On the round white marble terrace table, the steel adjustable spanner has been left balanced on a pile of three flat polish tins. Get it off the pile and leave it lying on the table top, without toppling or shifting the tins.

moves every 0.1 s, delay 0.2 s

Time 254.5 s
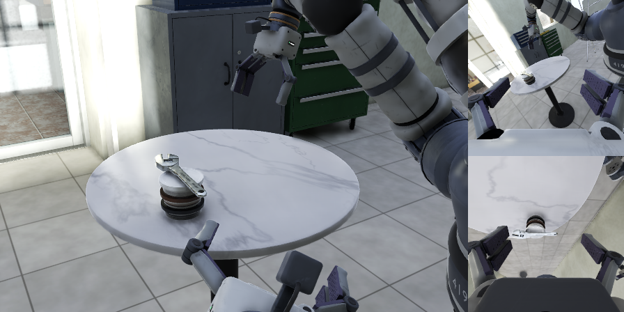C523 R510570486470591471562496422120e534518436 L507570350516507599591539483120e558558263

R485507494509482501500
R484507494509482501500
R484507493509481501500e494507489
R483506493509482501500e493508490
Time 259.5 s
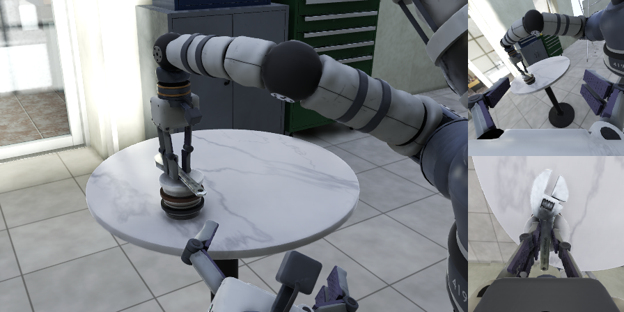C523 R470599470500600500584500555022e520540425 L507570350516507599591539483120e558558263

R504485502
hold
hold
R500499500
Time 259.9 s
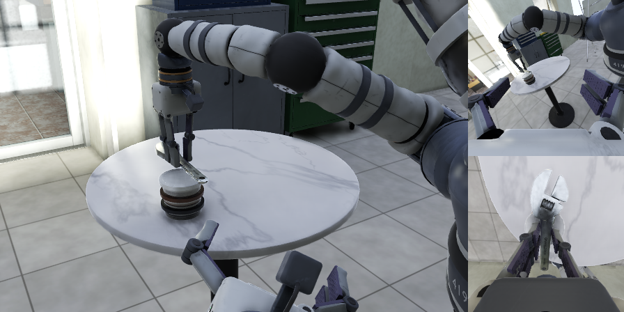C523 R471592471500600500584500555022e521537426 L507570350516507599591539483120e558558263

R500499500
hold
R505499503
R513497508
R525496515e505493495
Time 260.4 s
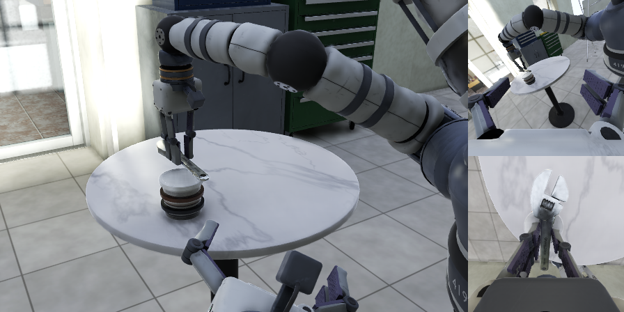C523 R471592471500600500584500555022e521537426 L507570350516507598591539483120e558558263

R536497521
R542503525
R543513526
R538526522
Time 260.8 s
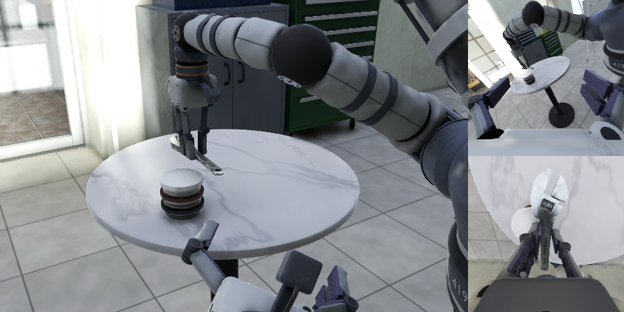C523 R482591478499600500583501555022e524533424 L507570350516507598591539483120e557558263

R527538516e494508503
R517545510e490515503
R508545505e489517503
R503537502e491515503
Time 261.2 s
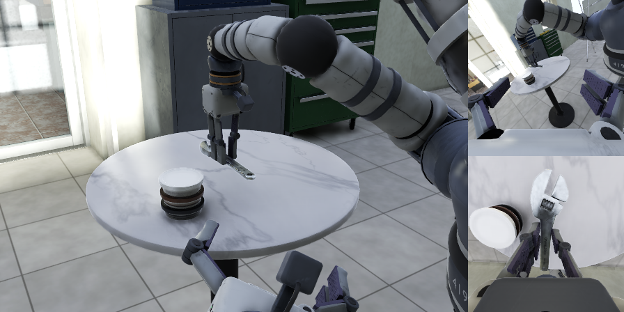C523 R495603486500600500583501555022e522534426 L507570350516507599591539483120e558558263

R501528500
R501521500
R500513500
R500507500
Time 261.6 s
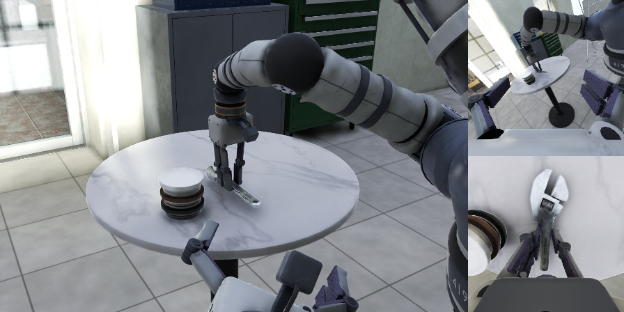C523 R496617487500600500584500555022e519539427 L507570350516507599591539483120e558558263

R500504500
R500502499500500500526
hold
hold
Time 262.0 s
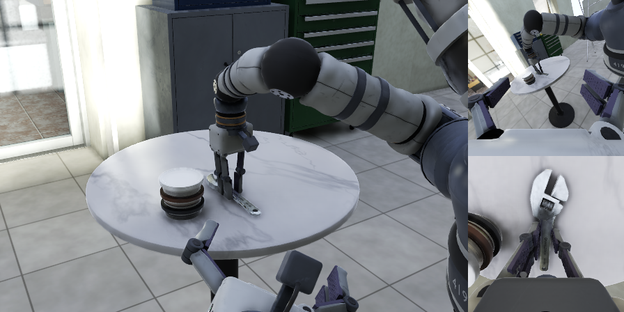C523 R497620487501600499584500555022e519540428 L507570350516507599591539483120e558558263

hold
hold
hold
hold
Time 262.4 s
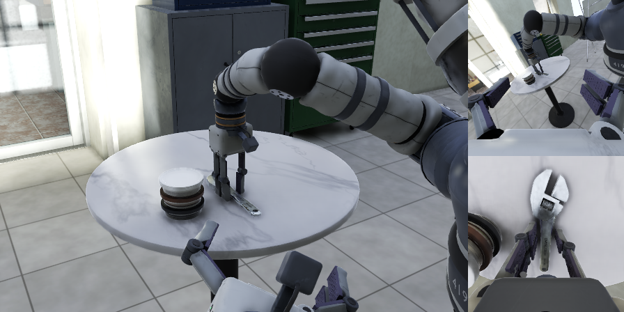C523 R496620487500600500584500555049e519540427 L507570350516507599591539483120e558558263

hold
R500492500500500501500
R501482500501500502500
R501469500504500507500
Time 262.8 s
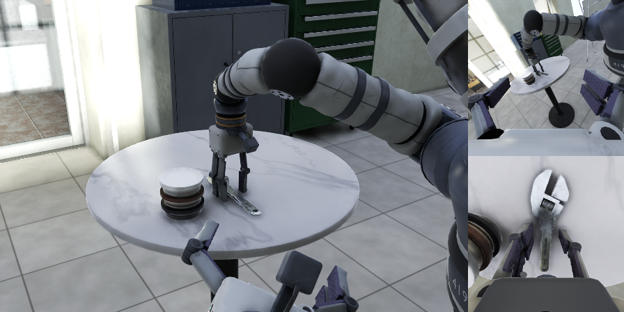C523 R496620487500600500584500555048e519540427 L507570350516507598591539483120e558558263

R502460499506500511532e518477480
R503455498507500514500e522476475
R505458497507500513500
R505466497507500511500
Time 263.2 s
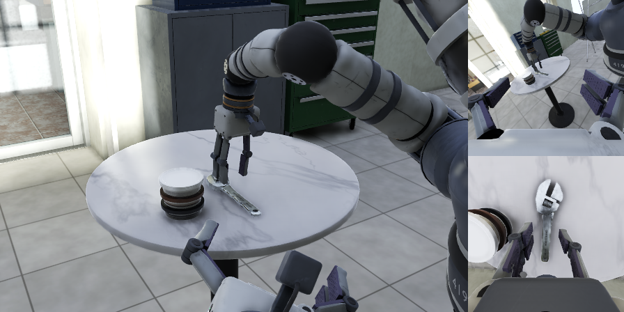C523 R497605486486599507583507555048e526531420 L507570350516507598591539483120e557558263

R505475498505500508500
R503486499503500505500
hold
hold
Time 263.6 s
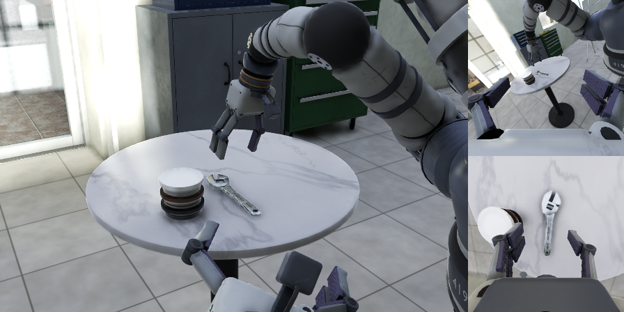C523 R499594485474595514582514556080e533525414 L507570350516507598591539483120e557558263

hold
hold
hold
hold
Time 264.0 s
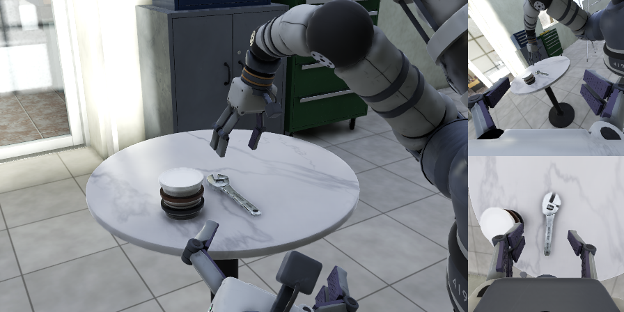C523 R499594485474595515582514556080e533525414 L507570350516507598591539483120e558558263

hold
hold
hold
hold
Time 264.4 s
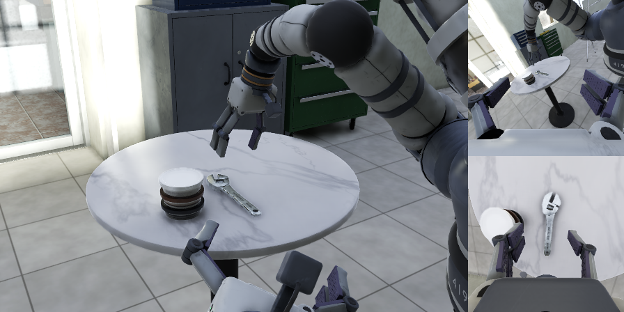C523 R499594485474595515582514556080e533525414 L507570350516507599591539483120e558558263

done
